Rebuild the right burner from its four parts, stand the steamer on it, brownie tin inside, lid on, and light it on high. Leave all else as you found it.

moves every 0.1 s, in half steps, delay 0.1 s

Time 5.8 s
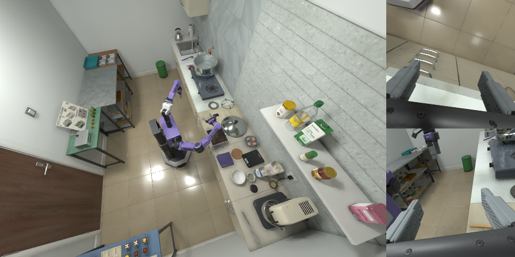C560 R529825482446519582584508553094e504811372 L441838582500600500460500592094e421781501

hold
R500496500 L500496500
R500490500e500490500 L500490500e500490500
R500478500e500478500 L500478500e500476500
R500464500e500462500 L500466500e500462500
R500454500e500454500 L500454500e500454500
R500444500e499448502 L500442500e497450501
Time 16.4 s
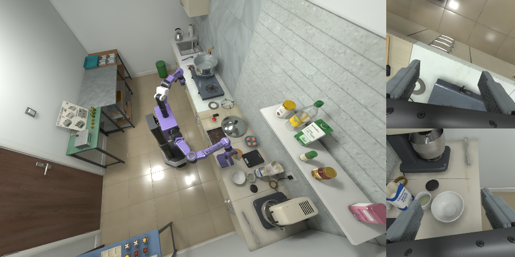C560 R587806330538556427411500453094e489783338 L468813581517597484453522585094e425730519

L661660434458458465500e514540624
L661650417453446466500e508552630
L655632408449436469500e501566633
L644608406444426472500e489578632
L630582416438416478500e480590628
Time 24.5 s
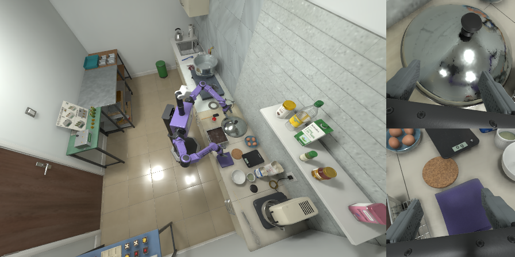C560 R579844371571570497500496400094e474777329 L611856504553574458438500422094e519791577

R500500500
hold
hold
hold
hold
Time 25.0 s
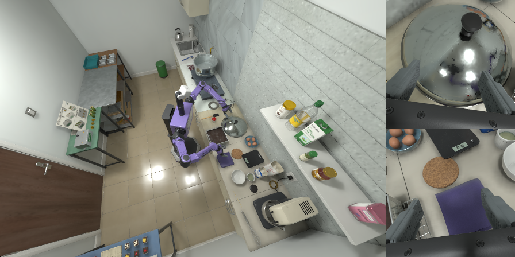C560 R579844371571570497500496400094e474777329 L611856504553574458438500422094e519791577

hold
R494538527502486504500 L471512536506492513460
R490568551506476509500 L443524572512486525460
R488566550504478508500 L420534598516480534460
R492530526503488502500 L417534603516480534500
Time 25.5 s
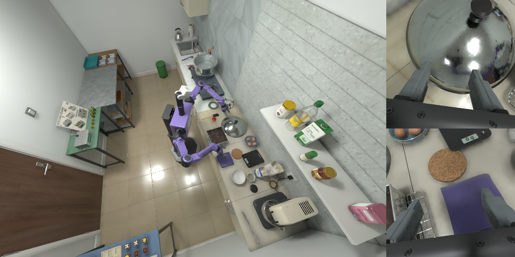C560 R578853377568573506510498401094e478779330 L603859514546582466444497417053e512793581

L416536605516480537500
L415534602516480537500
L414532601518480538500
L415534602519478537500
L414532604519478537500
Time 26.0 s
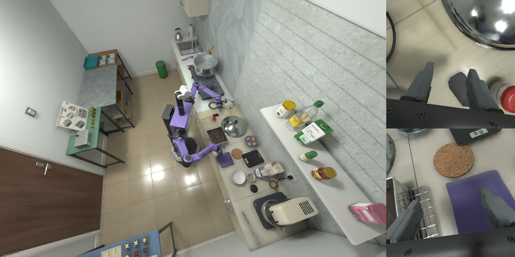C560 R577854378569572508512499401094e477780330 L584867537525595483459495409053e497802586

L414532604518478538500
L413532603518480538500
L419528597517480535500
L443520568512486525500
hold
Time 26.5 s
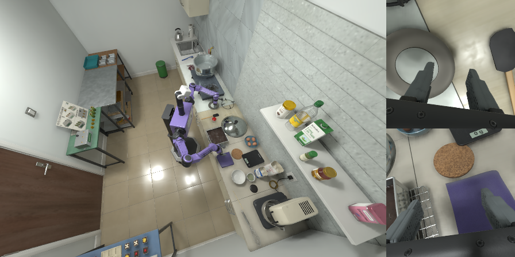C560 R577854378569572508512499401094e477780330 L566874559501600497475497403053e487806587

hold
hold
L492522497
L485544497
L482558495
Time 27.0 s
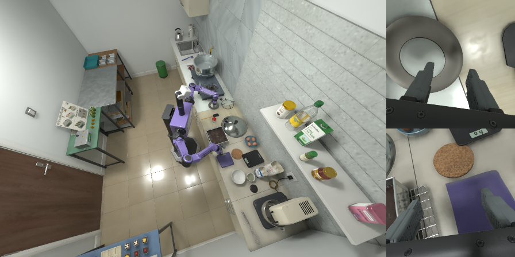C560 R577854378569572508512499401094e477780330 L564877559500600498475498403053e487806587

L486554496502500501500
L491544496
L496536499
R500500500 L497528501
L500524500
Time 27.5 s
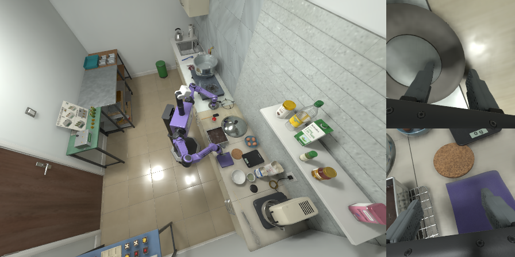C560 R577854378569572508512499401094e477780330 L562888559499600499475499403053e488806587

hold
L500508500
hold
hold
hold
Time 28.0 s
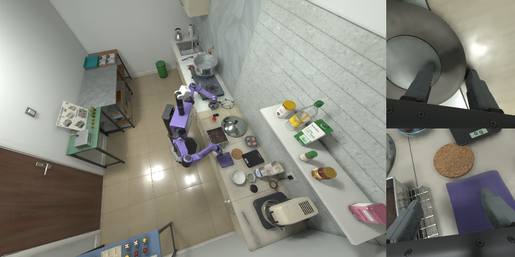C560 R577854378569572508512499401094e477780330 L562888559500600500476500403053e488806587

L500508500496502502460
L500508500496502502460
L502502501500500500500
L502500501500500500505
hold
hold
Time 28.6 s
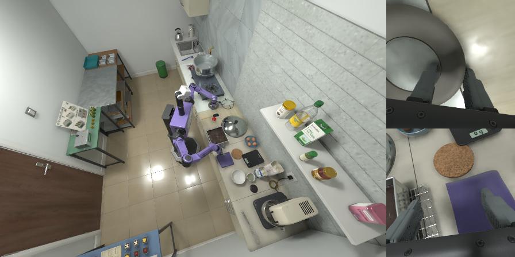C560 R577854378569572508512499401094e477780330 L562888559500600500476500403043e488806587

hold
L500500500500500500460
L500500500500500500460
L500500500500500500460
hold
